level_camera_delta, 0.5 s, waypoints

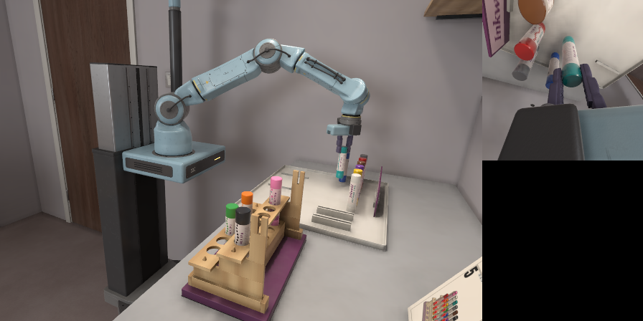R 383 237 989, 0 100 0, -97 0 -23, 25. Base. Camera 382, 1 28 96, 100 -4 0

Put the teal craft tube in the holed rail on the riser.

R362429371500488501475 B500500500
